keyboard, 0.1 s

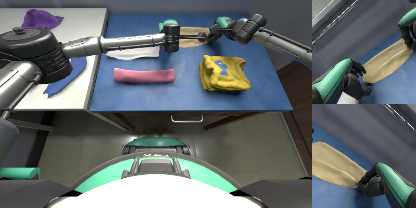R 271 402 503, -6 95 30, 0 -30 95, 0, tips 16 36 125, 21 50 125, 7 48 125, -13 47 122, -28 49 109. L 71 389 468, 5 93 35, 0 35 -94, 40, tips 16 -19 125, 21 -74 125, 4 -74 126, -13 -75 121, -28 -77 109. Base. Head 0 56. Camera 1177, 0 94 35, 100 0 0

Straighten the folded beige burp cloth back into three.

L> r4 w2 k3
